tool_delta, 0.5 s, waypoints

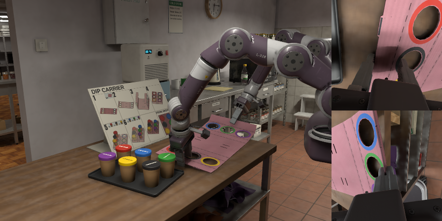R 333 391 1415, -52 82 -25, 43 50 75, 2. L 64 421 1023, 11 93 36, 52 -36 78, 46. Base. Camera 447, 0 23 97, 100 1 0

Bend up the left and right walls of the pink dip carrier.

R501507515500490506498 L500506496488510498499 B500500500
